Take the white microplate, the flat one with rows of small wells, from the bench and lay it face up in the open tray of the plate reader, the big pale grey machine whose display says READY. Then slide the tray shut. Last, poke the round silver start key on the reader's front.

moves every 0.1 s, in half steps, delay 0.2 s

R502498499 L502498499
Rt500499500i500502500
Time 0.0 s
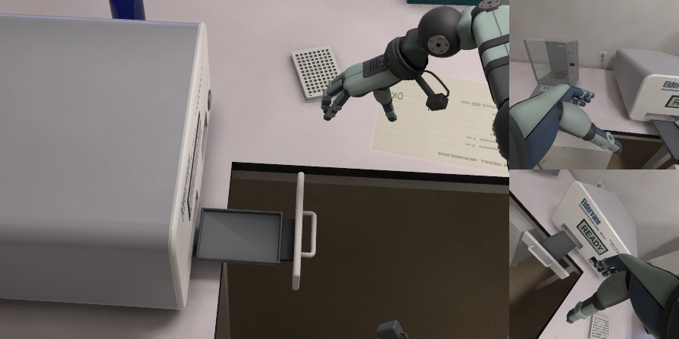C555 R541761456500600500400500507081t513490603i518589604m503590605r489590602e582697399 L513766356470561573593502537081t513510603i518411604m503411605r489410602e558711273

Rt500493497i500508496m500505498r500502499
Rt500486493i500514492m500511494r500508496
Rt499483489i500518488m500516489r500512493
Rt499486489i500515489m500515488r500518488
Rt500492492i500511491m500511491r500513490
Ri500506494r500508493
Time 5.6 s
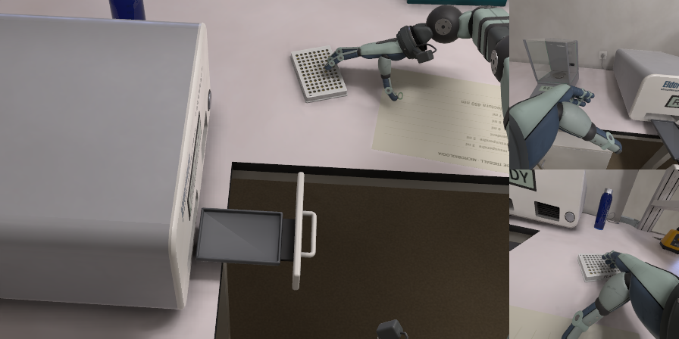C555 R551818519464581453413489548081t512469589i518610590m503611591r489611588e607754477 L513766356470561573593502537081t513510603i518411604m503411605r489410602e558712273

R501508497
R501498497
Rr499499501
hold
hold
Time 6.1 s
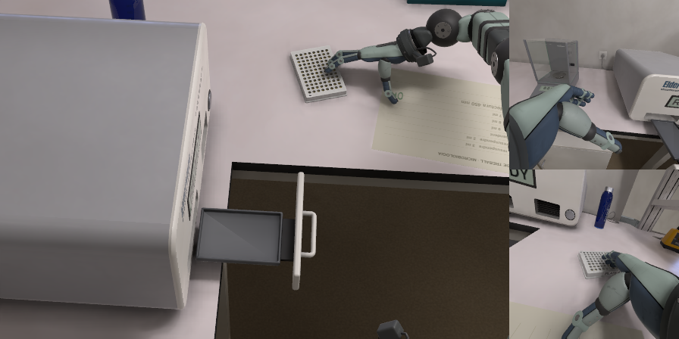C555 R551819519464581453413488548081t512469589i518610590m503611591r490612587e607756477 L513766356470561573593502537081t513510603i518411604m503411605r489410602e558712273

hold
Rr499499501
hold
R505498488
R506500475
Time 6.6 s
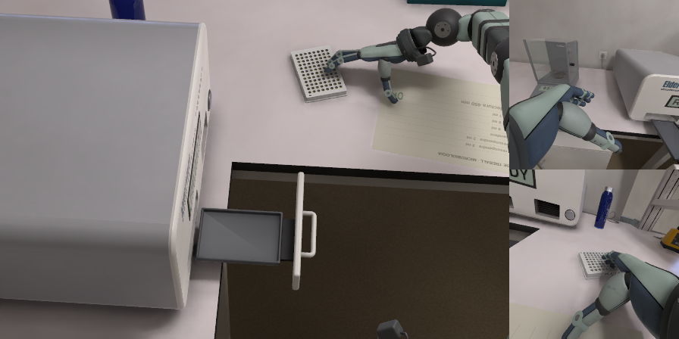C555 R551819519464581453413489548081t512469589i518610590m503611591r490612587e607755477 L513766356470561573593502537081t513510603i518411604m503411605r489410602e557712273

R510500453498500501500r500498501
R516500432
R518498419
R520498412r499498502
R518498412500500500500r499498502e476450478
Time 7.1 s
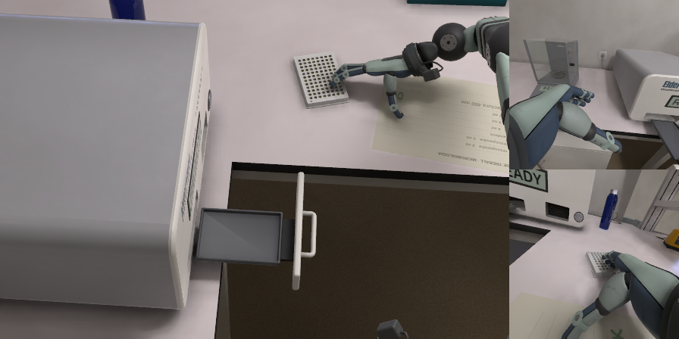C555 R554820508463580453413488548081t512469589i518610590m503611591r490612587e603746475 L513766356470561573593502537081t513510603i518411604m503411605r489410602e558712273

R516498415e491454480
R515498430e495468485
R512498448
R507494468
R502488487
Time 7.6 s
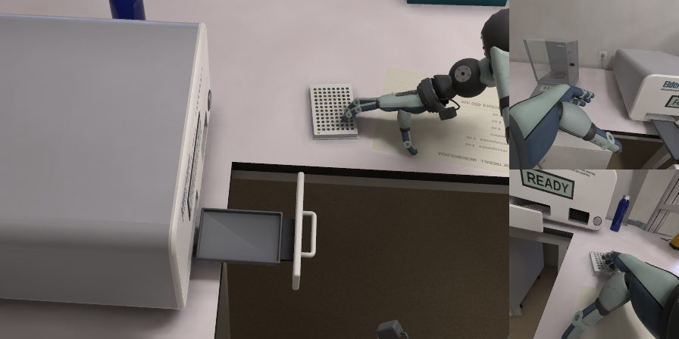C555 R558820487463581454413488548081t512469589i518610590m503611591r489611588e597733470 L513766356470561573593502537081t513510603i518411604m503411605r489410602e557711273

R501478496
R501470497r500501499e503478489
R501474497e507480489
Rr501501499
hold
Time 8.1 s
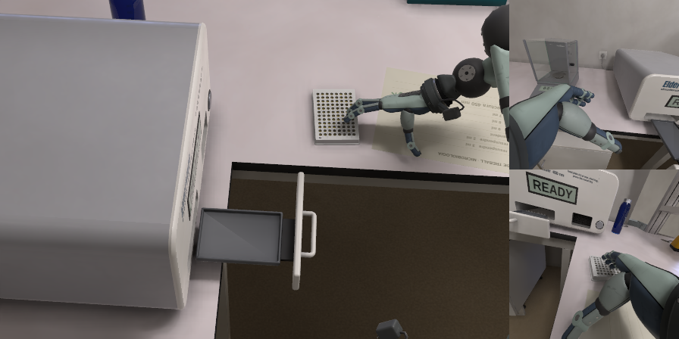C555 R558815484464581453413488548081t512469589i518610590m503611591r489610588e596729467 L513766356470561573593502537081t513510603i518411604m503411605r489410602e557711273

R502498499
Ri500498501
R496496506500496500500t500503504i500495504m500496504r500496503
R486494515500488500500t500507506i500492506m500493506r500493506
R473496526500480500500t500510508i500490508m500490508r500490508
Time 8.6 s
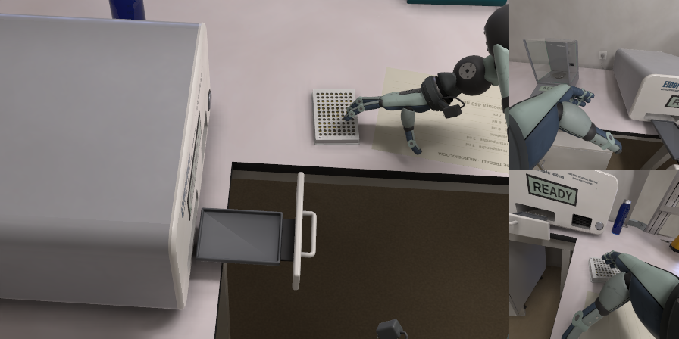C555 R558814485464580453413489547081t512469589i518609590m503610591r490611588e597728466 L513766356470561573593502537081t513510603i518411604m503411605r489410602e557712273

R462498538499472498500t500509506i500495504m500494504r500495504
R454498545499466498500i500495503m500495504r500495503
R450500546500462500500t501500500m500498500r500497502
R453502543500466500500t500506502i500491504m500495502
R460502538502472499500t500497498i500500501m500499501
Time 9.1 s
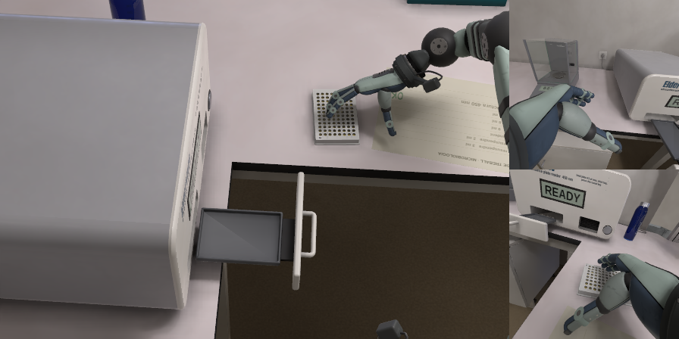C555 R548814494478580445404490525081t513480598i518599598m503600599r490601596e598736471 L513766356470561573593502537081t513510603i518411604m503411605r489410602e558712273

R466502532502476499500t500499500i500502499e525588519
R473500526503482501500t500505502i500499500m500499500
R482494516501486502500t501501501i500501499m500500499
R494494508t500499500m500501500
Rt500497499m500501500
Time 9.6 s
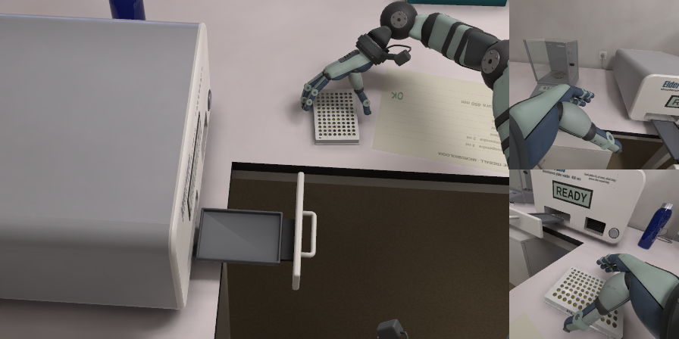C555 R539815503491580441400490502081t513483599i518596600m503598600r490599597e604759478 L513766356470561573593502537081t513510603i518411604m503411605r489410602e558712273

hold
R501496496
hold
hold
hold
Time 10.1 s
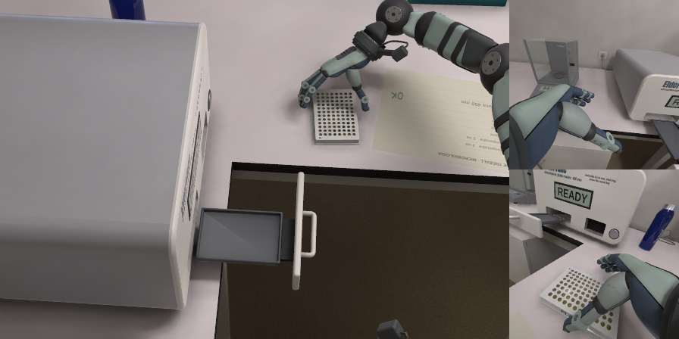C555 R538814504492580441400490501081t513480599i518598599m503599600r490599597e604761478 L513766356470561573593502537081t513510603i518411604m503411605r489410602e558712273

R503496495
hold
hold
hold
R503500495
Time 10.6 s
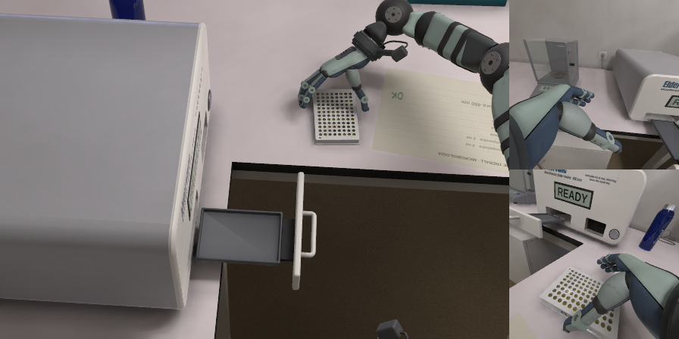C555 R538814504492580441400490501081t513480599i518598599m503599600r490599597e604761478 L513766356470561573593502537081t513510603i518411604m503411605r489410602e558712273

R503506495
R503508495
R503508495
R503508495
R503508495
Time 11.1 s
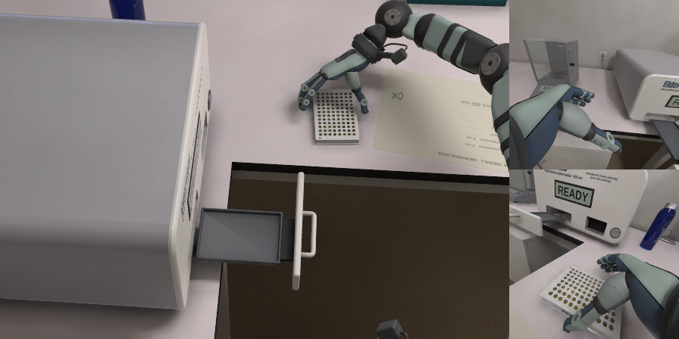C555 R538816503492580441400490500081t513480599i518598599m503599600r490599597e604761478 L513766356470561573593502537081t513510603i518411604m503411605r489410602e558712273

R503508497
R503508497
R503508495
R503508495
R503508497
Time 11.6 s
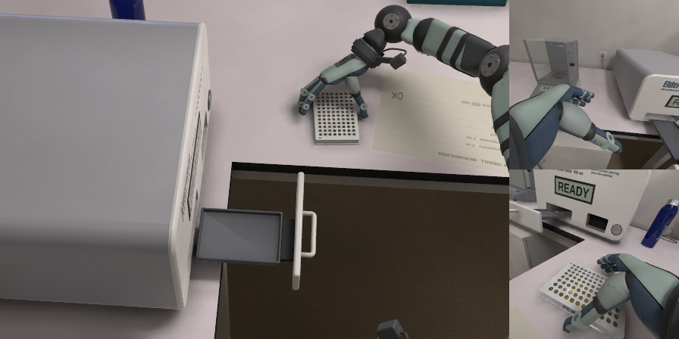C555 R538819503492580441400490500081t513480599i518598599m503599600r490599597e604762478 L513766356470561573593502537081t513510603i518411604m503411605r489410602e558712273

R503510497
R503496497
Rt498501500r499500500
Rt498501500
hold
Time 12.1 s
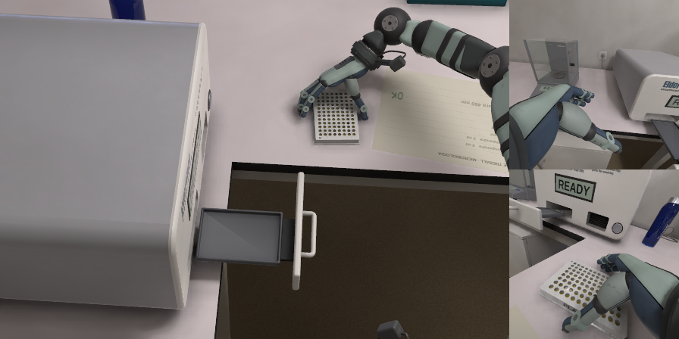C555 R538820503492581441400491500081t514480598i518598599m503599600r490599597e604763478 L513766356470561573593502537081t513510603i518411604m503411605r489410602e558711273

hold
hold
R503492497t500502501i500498501m500498501r500498502
R503488497t500506503i500495503m500494503r500494504
Rt500509505i500492505m500491505r500491505
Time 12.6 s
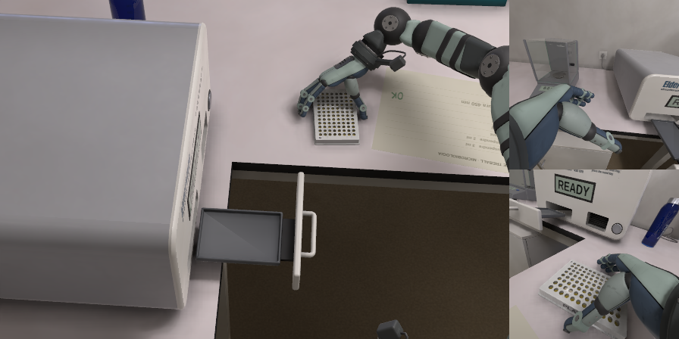C555 R538820503492580441400490501081t512480598i518598599m503599600r490599597e604763478 L513766356470561573593502537081t513510603i518411604m503411605r489410602e558712273

Rt500509505i500490505m500490504r500489503
Ri500489504m500489503r500489502
Rt500501500i500488502m500490501r500489501
Ri500491500m500499500r500488500
Ri500496500r499494500
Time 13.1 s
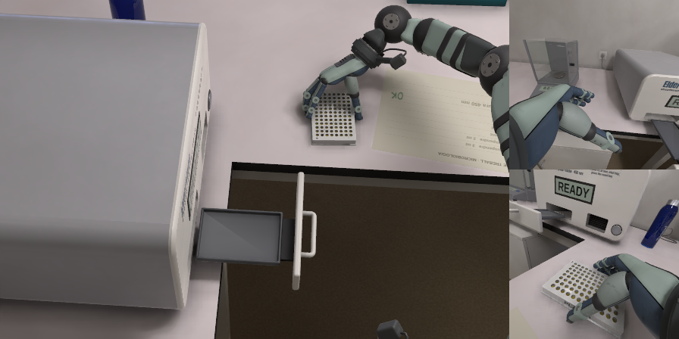C555 R538819503492580441400490500081t512490603i518585605m503586605r490586602e604762478 L513766356470561573593502537081t513510603i518411604m503411605r489410602e558712273

Rt500501500i500496500r499500500
Rt500505501i500498500m500498500r499498501
Rt500511503i500494500m500495500r499497501
Rt500517504i500491501m500493501
Rt500518504
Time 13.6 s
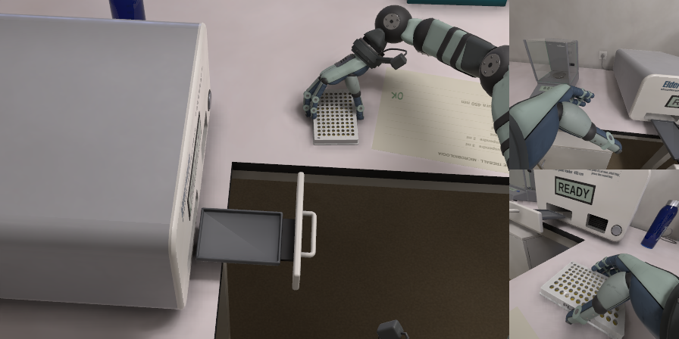C555 R538819503492580441401490500080t513489602i518577605m503585605r490583602e604762478 L513766356470561573593502537081t513510603i518411604m503411605r489410602e558712273

R503498495t500522504i499487500m500490500
R503492495
R503482497r500496501
R503466497t499522504
R504456494i500492500m501489500
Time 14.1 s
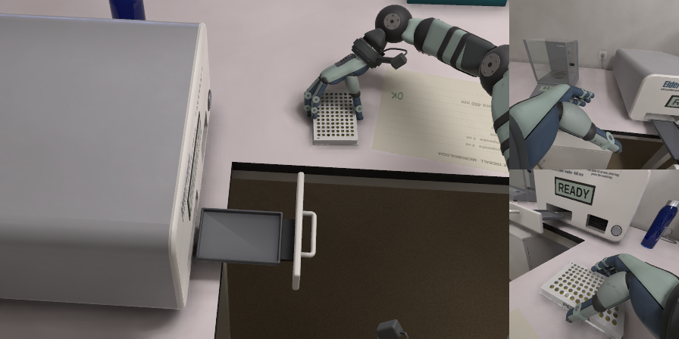C555 R538818503492580441400490501078t513490603i517577606m503583605r489583602e604762478 L513766356470561573593502537081t513510603i518411604m503411605r489410602e557712273

R506458492i500499500m502487500
R506466492
Rt497519503i500501500
R503494495
hold
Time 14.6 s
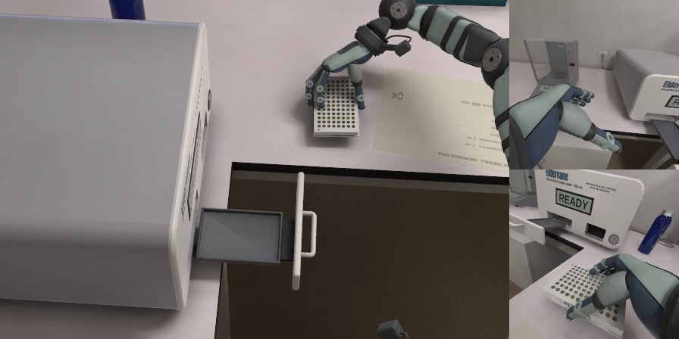C555 R539809502492581441400490501072t514492604i518567606m502585605r489585602e604758477 L513766356470561573593502537081t513510603i518411604m503411605r489410602e558712273

hold
R503496497
hold
hold
R491492492500508500500
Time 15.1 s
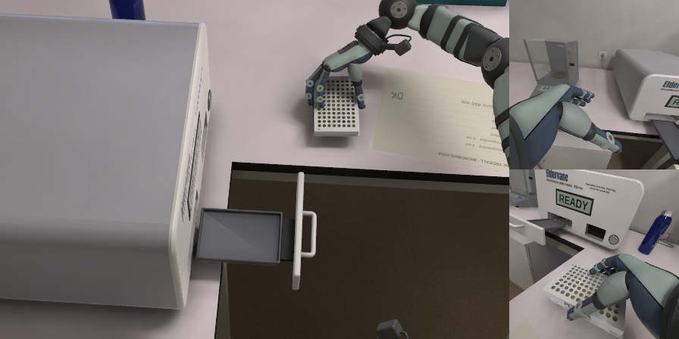C555 R539809502492580441400490501072t513492604i518567606m503585605r489585602e604757477 L513766356470561573593502537081t513510603i518411604m503411605r489410602e558712273

R479484486498516501500
R465476478499524503500t497518503r502494501e483434487
R456470474499530503500e478418478
R451468472498536501500
R446468471498538501500
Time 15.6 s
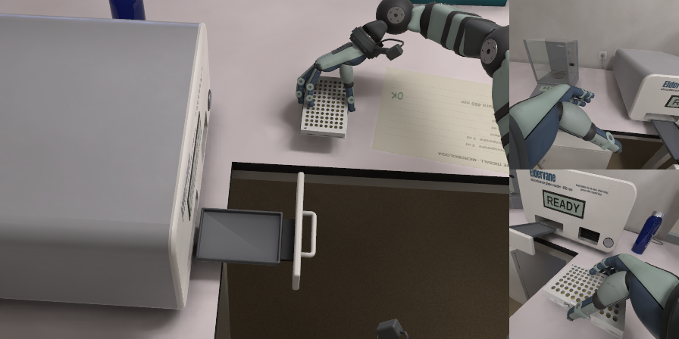C555 R532806499483580442402489514072t513492604i518567606m503585605r490585602e602749476 L513766356470561573593502537081t513510603i518411604m503411605r489410602e558712273

R446468471501538502500
R448470471499538503500
R453472467499536503500
R456472462499536503500
R460476456498536501500
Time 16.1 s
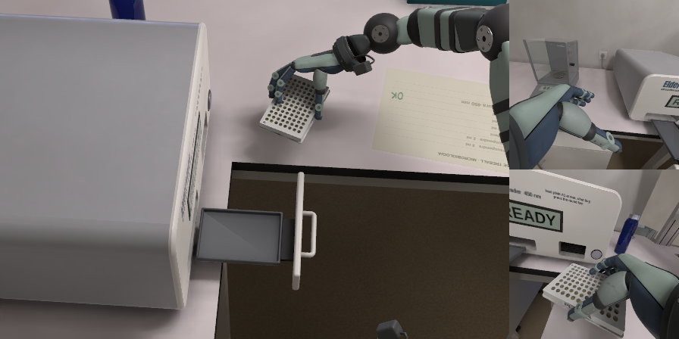C555 R517798492463578450412489547072t512492604i518567606m503585605r490585602e594727466 L513766356470561573593502537081t513510603i518411604m503411605r489410602e558711273

R466480452498538501500
R468482447501538502500t499518503i499501500
R472484446501536502500
R477488442501536502500
R480490439501538502500
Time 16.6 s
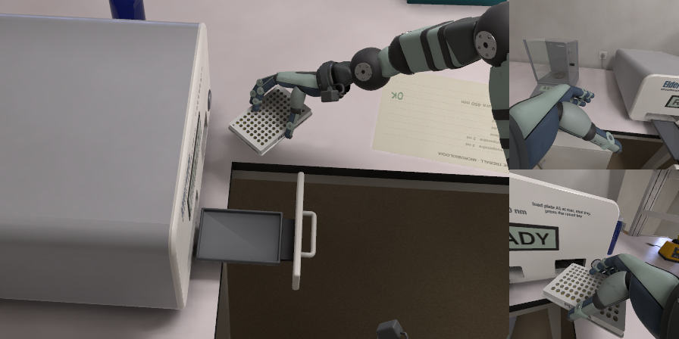C555 R506793480447577465434488574072t512492604i518568606m503585605r490585602e588712451 L513766356470561573593502537081t513510603i518411604m503411605r489410602e558711273

R485492433501538502500
R488494430499536503500
R494498428499536503500
R495500428501538502500
R495500426501538502500
